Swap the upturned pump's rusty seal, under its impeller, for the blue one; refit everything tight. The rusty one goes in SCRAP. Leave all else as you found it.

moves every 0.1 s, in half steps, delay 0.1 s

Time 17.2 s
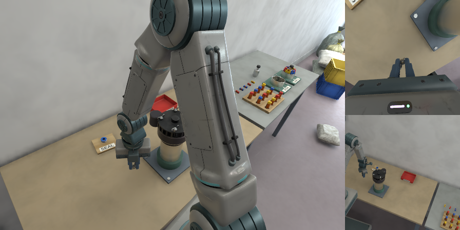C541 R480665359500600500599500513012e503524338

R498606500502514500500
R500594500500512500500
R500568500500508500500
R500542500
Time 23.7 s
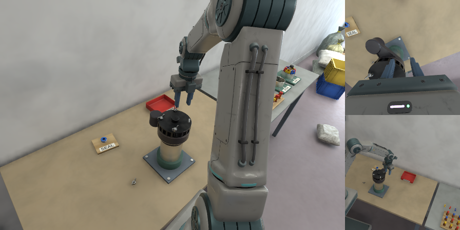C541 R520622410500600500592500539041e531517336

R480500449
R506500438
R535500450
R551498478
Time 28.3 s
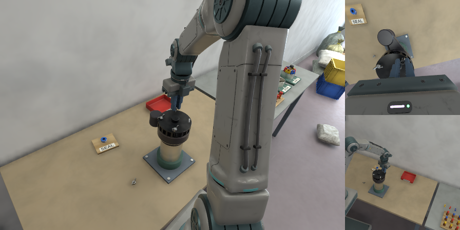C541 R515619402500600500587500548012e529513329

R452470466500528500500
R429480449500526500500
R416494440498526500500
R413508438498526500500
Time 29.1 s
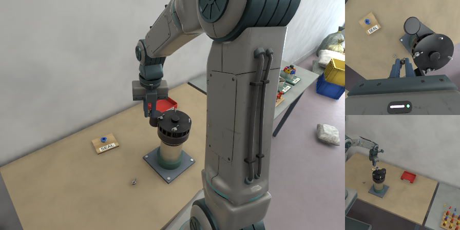C541 R487620383501600500599499515012e520510320

R445580460500526502500
R453592468500528500500
R461598472500528500500
R469602480500528500500
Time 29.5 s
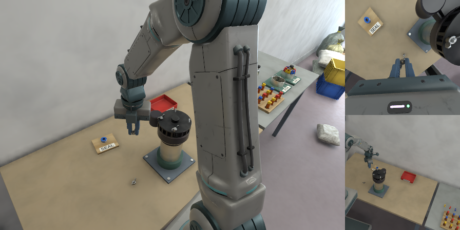C541 R476637375501600500600499495012e511515328

R477602483502526500500
R482604488502526500500
R486606491500526500500
R491608494500528500500
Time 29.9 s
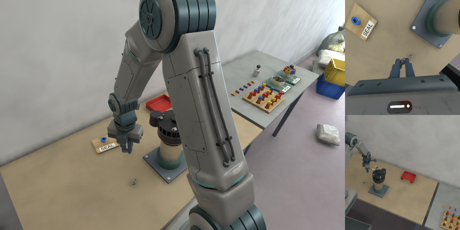C541 R472658372501600500597500477012e498526337

R493606494500528502500
R496598497502528502500
R500586500502524500500
R500564500500516500500
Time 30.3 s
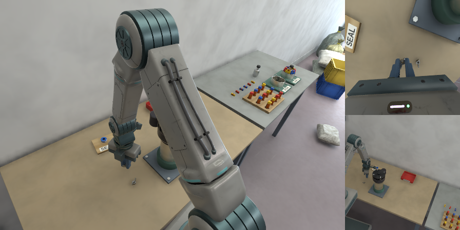C541 R470679371500600500591500458012e488540346

R500540500500506500500
R500516500
hold
R500506500
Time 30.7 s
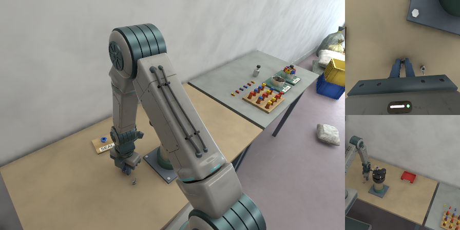C541 R470686371500600500589500454012e486543349

hold
hold
R500506500500500500529
hold
hold
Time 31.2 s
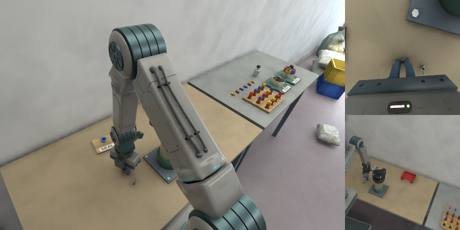C541 R470686371500600500589500454040e486544349

hold
R500492500
R500474500
R500446500
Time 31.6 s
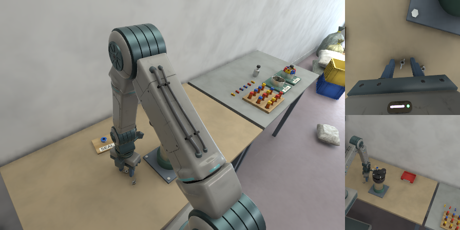C541 R470684371500600500589500454041e486542348

R500422500
R502404500
R504394501e551428447
R507388504
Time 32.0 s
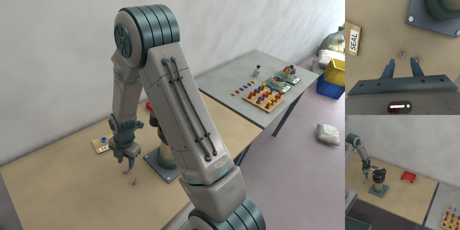C541 R471666371500600501589500454041e494529338

R511386506
R514386509
R520388512
R527392516
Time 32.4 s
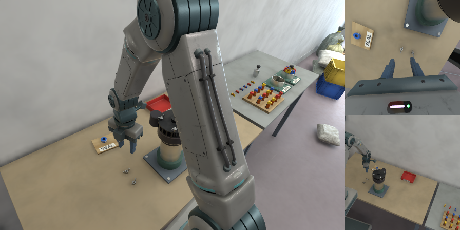C541 R473643373500600501589500454041e506517326

R534396521
R543402527500502500500
R558412534
R573430543
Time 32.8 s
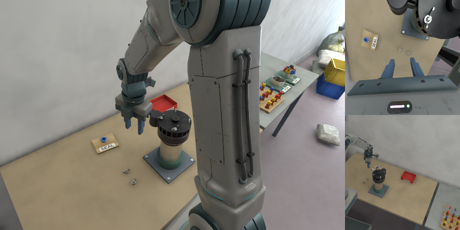C541 R482623378500600501588501453041e516510317

R583454552
R583486552
R576516546
R553532531
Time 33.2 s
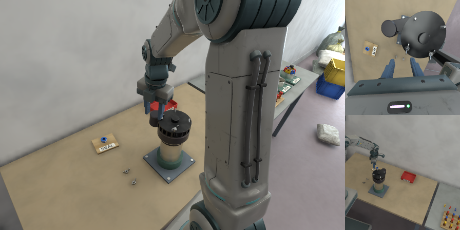C541 R499619387500600500588500453041e521510318

R525532515
R505524503
R500516500500502500500
R500510500
